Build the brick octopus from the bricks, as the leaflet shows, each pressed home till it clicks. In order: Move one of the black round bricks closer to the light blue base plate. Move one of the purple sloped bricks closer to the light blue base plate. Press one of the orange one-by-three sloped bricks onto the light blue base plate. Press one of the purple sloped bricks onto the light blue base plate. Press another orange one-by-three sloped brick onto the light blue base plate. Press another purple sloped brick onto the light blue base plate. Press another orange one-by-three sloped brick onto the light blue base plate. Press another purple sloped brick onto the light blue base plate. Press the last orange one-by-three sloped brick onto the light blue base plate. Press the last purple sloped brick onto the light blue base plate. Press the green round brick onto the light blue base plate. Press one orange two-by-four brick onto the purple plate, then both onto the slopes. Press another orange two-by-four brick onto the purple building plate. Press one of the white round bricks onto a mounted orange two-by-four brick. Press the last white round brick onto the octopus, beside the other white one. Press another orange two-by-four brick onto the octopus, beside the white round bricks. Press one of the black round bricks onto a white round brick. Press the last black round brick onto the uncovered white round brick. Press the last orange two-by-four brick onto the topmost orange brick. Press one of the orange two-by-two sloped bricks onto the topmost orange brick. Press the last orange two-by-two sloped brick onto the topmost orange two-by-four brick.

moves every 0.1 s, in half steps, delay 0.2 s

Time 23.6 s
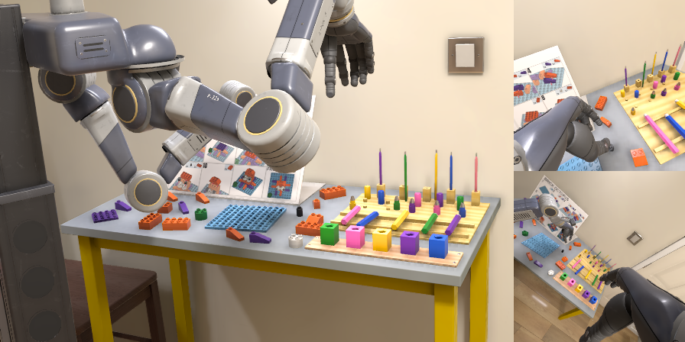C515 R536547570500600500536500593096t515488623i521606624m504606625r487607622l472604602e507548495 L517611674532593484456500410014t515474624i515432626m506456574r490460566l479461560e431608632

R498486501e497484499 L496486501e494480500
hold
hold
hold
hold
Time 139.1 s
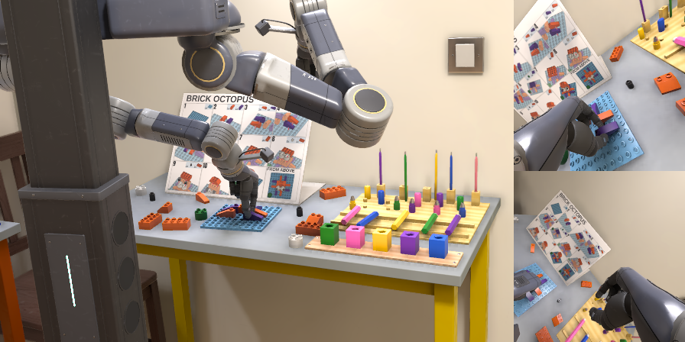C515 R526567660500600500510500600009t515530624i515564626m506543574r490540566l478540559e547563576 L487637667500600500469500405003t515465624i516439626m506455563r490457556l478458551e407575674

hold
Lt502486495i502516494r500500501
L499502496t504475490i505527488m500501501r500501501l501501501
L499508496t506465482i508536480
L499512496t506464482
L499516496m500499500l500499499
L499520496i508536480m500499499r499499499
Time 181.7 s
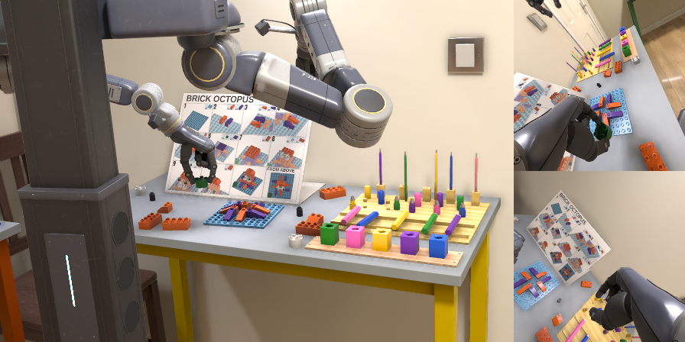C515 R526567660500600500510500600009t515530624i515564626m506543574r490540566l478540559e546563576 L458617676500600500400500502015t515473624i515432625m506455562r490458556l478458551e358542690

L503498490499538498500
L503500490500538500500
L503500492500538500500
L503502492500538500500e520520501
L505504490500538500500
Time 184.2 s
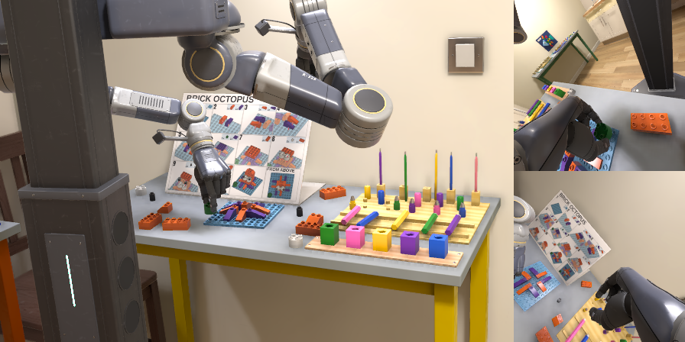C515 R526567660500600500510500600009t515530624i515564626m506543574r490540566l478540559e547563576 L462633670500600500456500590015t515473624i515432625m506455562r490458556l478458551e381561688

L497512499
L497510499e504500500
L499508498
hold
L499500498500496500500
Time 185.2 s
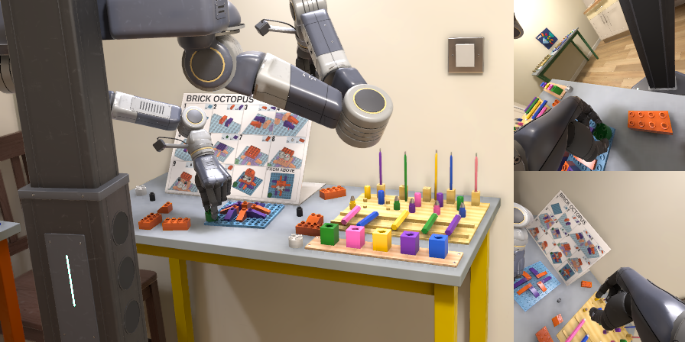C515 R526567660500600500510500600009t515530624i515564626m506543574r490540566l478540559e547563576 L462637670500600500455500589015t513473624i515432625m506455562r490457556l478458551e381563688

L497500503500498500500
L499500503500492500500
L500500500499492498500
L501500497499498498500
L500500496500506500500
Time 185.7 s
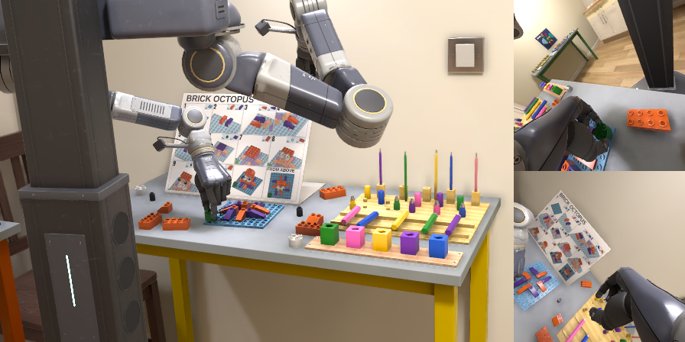C515 R526567660500600500510500600009t515530624i515564626m506543574r490540566l478540559e547563576 L462637670500600500454500589015t514473624i515432625m506455562r490457556l478458551e381563688

L500500494500510500500
L495500493500504500500
L493500494500498500500
L491500499500492500500
L494500502500490500500
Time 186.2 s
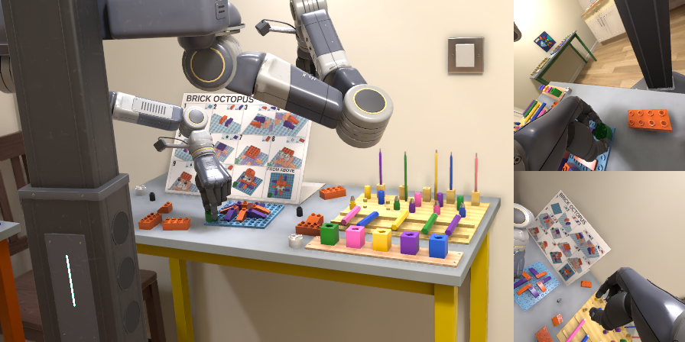C515 R526567660500600500510500600009t515530624i515564626m506543574r490540566l478540559e547563576 L462637670500600500457500590015t514473624i515432625m506455562r490457556l478458551e382563688

L499500503500498500500
L501502502500504500500
L502502499500504500500
hold
hold
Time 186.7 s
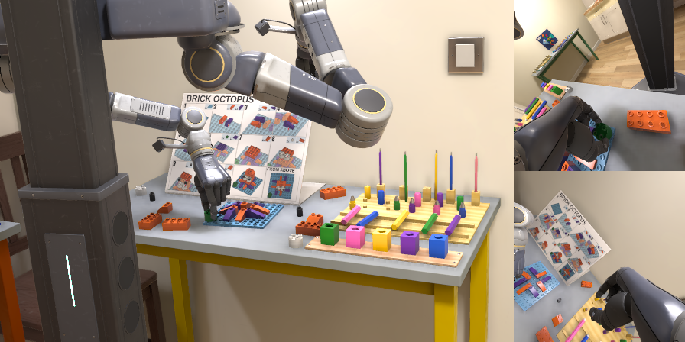C515 R526567660500600500510500600009t515530624i515564626m506543574r490540566l478540559e547563576 L462638670500600499455500589015t514473624i515432625m506455562r490457556l478458551e381564687

hold
Lt503473491i505526491m500501501l500500501
Lt505463484i507536483
L497506499t504462484i505537483
L497512499t504463484e506500500
L497518499m500499499
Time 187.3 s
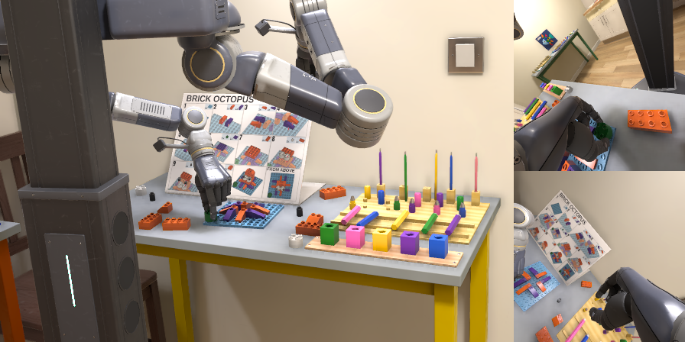C515 R526567660500600500510500600009t515530624i515564626m506543574r490540566l478540559e547563576 L462638670500600499455500590013t515472624i516433625m506455563r490457556l478458551e381564687

L497522499l501500500
L497522499
L497526499
L497526499503502501500
L497526499
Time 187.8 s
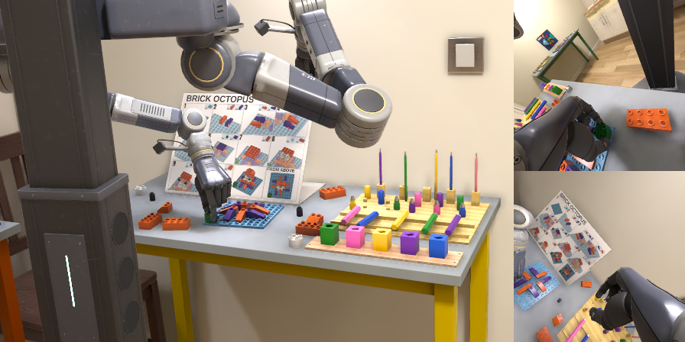C515 R526567659500600500510500600009t515530624i515564626m506543574r490540566l478540559e547563576 L462639670501600499455501589014t514472624i517433625m506454562r490457556l478458551e382564687

hold
hold
L497514499
L497506499t504471489i503528489
L497506499t501490498i501510498
Lt499501500i499500500
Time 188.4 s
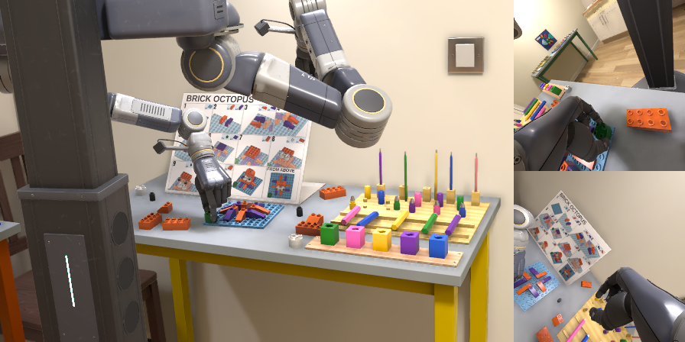C515 R526567660500600500510500600009t515530624i515564626m506543574r490540566l478540559e547563576 L462639670500600500456500590014t514472624i517433625m506454562r490457556l478458551e382564687

L495506498t499502500i499498500
Lt499503500i500497500
Lt500503500i500497500
Lt500506500i499495500m500501505r500502503l501502502
Li498496500m500501506r500501503l500501503
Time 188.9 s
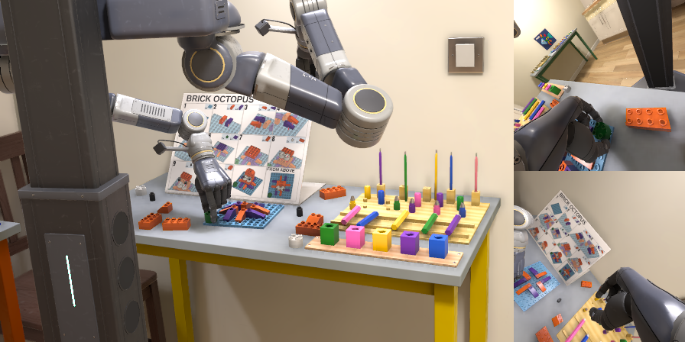C515 R526567660500600500510500600009t515530624i515564626m506543574r490540566l478540559e547563576 L462639670500600500456500590019t514476624i517429625m506454562r490457556l478458551e382564687

Lt500503500i498499500m500500506r500502506l500502505
Lm500500506r500501504
Lt501500500m500501505
L497494499m500501504r500500502l500500502
L497488499r500500502
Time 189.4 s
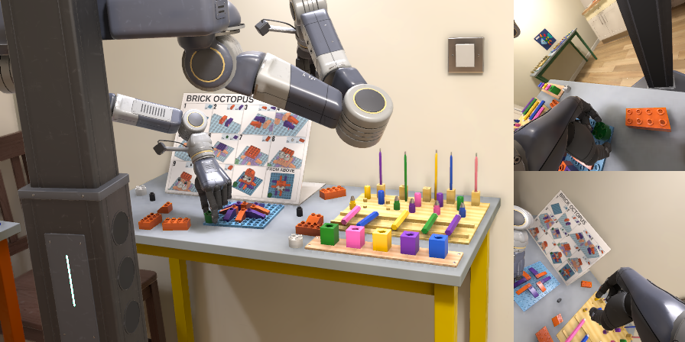C515 R526567660500600500510500600009t515530624i515564626m506543574r490540566l478540559e547563576 L462639670500600500456500590025t514481624i515426625m506456571r490459562l478461556e382564687

L499480498r500500502
L499474498r500500502l501500502
L497470499e497480508
L497468499e497478508
L498472501r500501501
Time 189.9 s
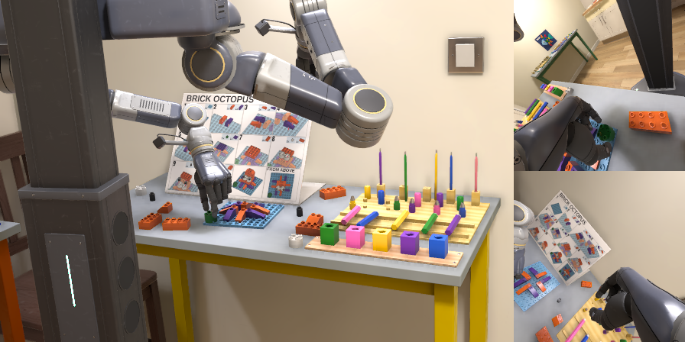C515 R526567660500600500510500600009t515530624i515564626m506543574r490540566l478540559e547563576 L462635670500600500456500590025t515481624i515426625m506456574r490459565l478461558e381562688

L497478499500498500500
L492478497500492500500
L486476497500486500500t500504500i500496500
L480480497500478500500t500512500i500487500
L473488496500470500500t500517500i500482500e449490501
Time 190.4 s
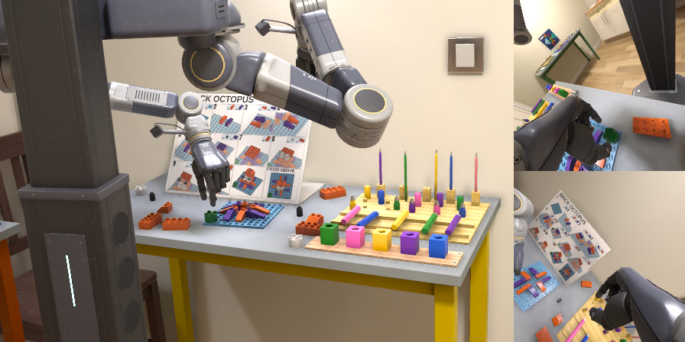C515 R526567660500600500510500600009t515530624i515564626m506543574r490540566l478540559e547563576 L461628670500600500452500588025t515481624i515426625m506456574r490460566l479461560e379558690

L471496492499466498500i500487500e446488499
L471498492499466498500e447494495
L474498493500466500500e450494494
L474498495500466500500e455490494
L474498495500466500500
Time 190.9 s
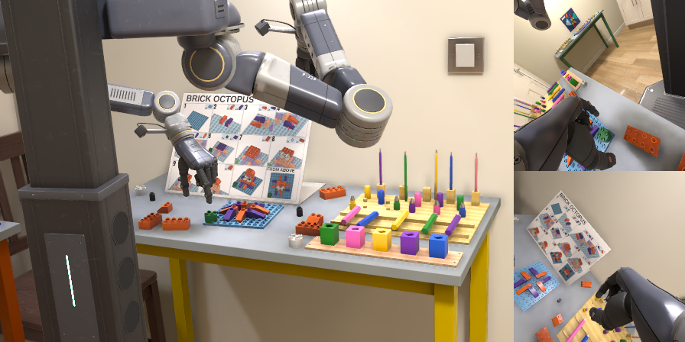C515 R526567660500600500509500600009t515530624i515564626m506543574r490540566l478540559e546563576 L455625668500600500429500570051t515498624i515408626m506456574r490460566l479461560e365555689

L474498493500466500500
L474500493500466500500
L472500494500466500500
L472500494500466500500e470472494
L474500493500468500500
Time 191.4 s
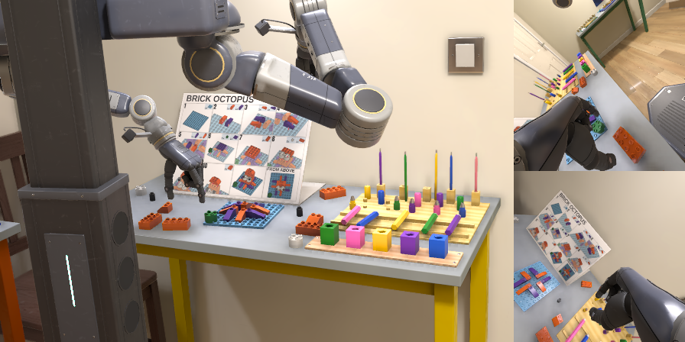C515 R526567660500600500510500600009t515530624i515564626m506543574r490540566l478540559e547563576 L449625667500600500411500546051t515499624i515408626m506456574r490460566l479461560e353552687

L476504492500472500500
L478508493500476500500
L485514495500482500500
L490518497500490500500
L495512498500496500500
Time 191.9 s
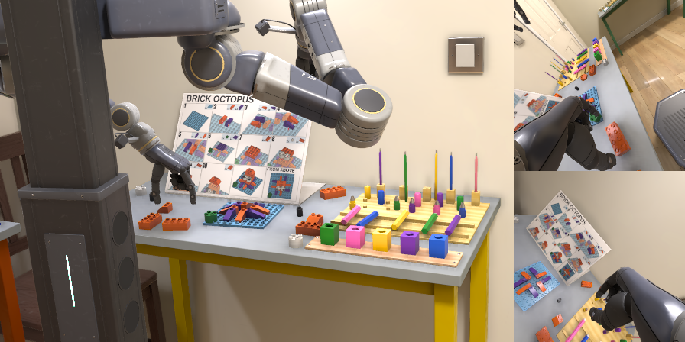C515 R526567660500600500510500600009t515530624i515564626m506543574r490540566l478540559e546563576 L442627666500600500402500518051t515499624i515408626m506456574r490460566l479461560e345548685

hold
hold
L499498498
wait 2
L499514496e505504502
L499528496
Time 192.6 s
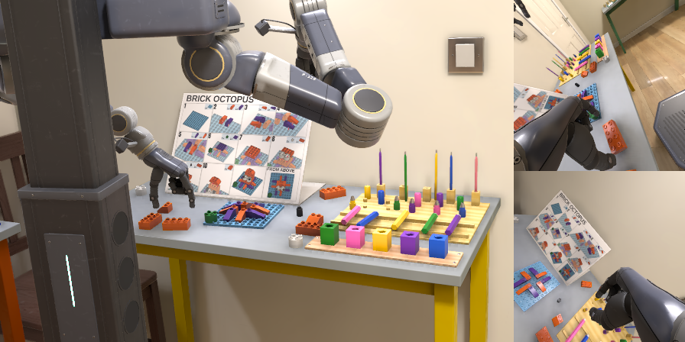C515 R526567660500600500510500600009t515530624i515564626m506543574r490540566l478540559e546563576 L441629665500600500401500514051t515499624i515408626m506456574r490460566l479461560e343551683

L497532497
L497530499
L497528499
L497524499
L499518498
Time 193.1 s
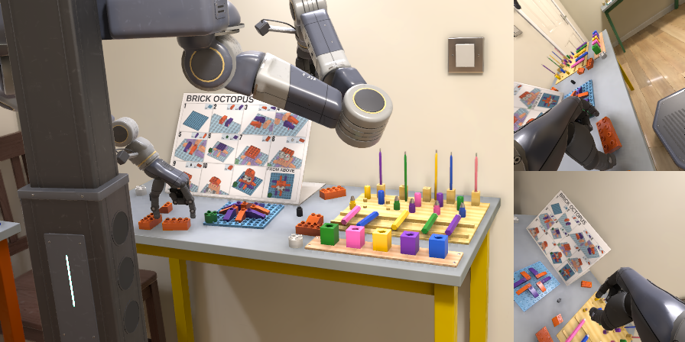C515 R526567660500600500510500600009t515530624i515564626m506543574r490540566l478540559e547563576 L441635665500600500401500514051t515499624i515408626m506456574r490460566l479461560e344554683

L499512498
L499506498
hold
hold
Lt500494500i500503500
